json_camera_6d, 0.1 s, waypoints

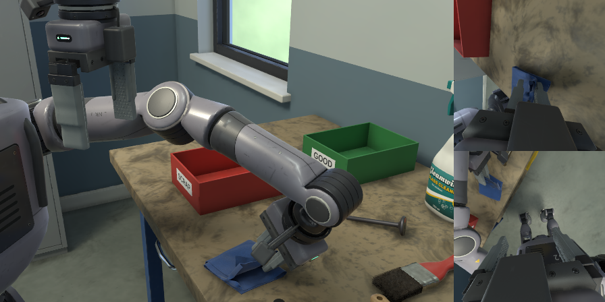R -150 -34 541, 0 92 39, -32 37 -87, 94. L 66 172 742, -34 54 77, 46 81 -36, 25. Camera 485, 0 -92 -39
{"right": {"position": [-0.150, -0.034, 0.541], "rotation": [0.947, 0.125, -0.297, -0.322, 0.374, -0.870], "gripper": 0.094}, "left": {"position": [0.066, 0.172, 0.742], "rotation": [0.820, -0.239, 0.520, 0.464, 0.810, -0.360], "gripper": 0.025}}

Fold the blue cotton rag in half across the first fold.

{"right": {"position": [-0.151, -0.035, 0.541], "rotation": [0.947, 0.125, -0.297, -0.322, 0.373, -0.870], "gripper": 0.094}, "left": {"position": [0.071, 0.178, 0.739], "rotation": [0.818, -0.242, 0.521, 0.530, 0.668, -0.522], "gripper": 0.026}}
